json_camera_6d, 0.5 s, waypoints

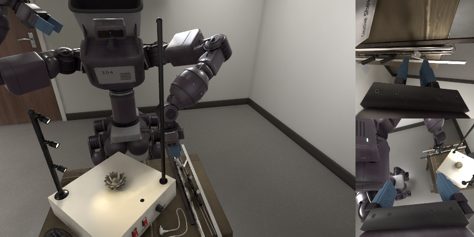R -471 -342 790, 77 50 40, 18 44 -88, 94. L -7 135 854, 20 92 35, 8 -37 93, 28. Camera 599, 0 -89 -46
{"right": {"position": [-0.471, -0.342, 0.790], "rotation": [0.614, -0.749, -0.251, 0.178, 0.441, -0.880], "gripper": 0.094}, "left": {"position": [-0.007, 0.135, 0.854], "rotation": [-0.976, 0.163, 0.143, 0.075, -0.367, 0.927], "gripper": 0.028}}

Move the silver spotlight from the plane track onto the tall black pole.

{"right": {"position": [-0.471, -0.343, 0.790], "rotation": [0.613, -0.749, -0.251, 0.178, 0.440, -0.880], "gripper": 0.094}, "left": {"position": [-0.006, 0.142, 0.863], "rotation": [-0.893, 0.291, 0.343, 0.196, -0.433, 0.880], "gripper": 0.028}}
